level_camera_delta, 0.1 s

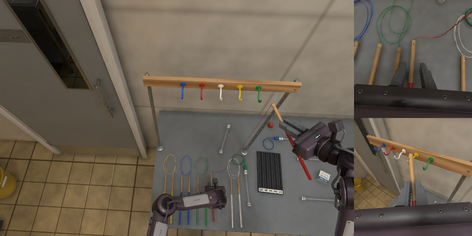R 337 694 330, -49 44 75, 84 0 55, 9. L 214 1500 317, 0 81 59, 100 0 0, 28. Base. Camera 1533, 0 89 45, 100 0 0

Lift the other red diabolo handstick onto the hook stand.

R500500500500500500492 L500500500 B500500500
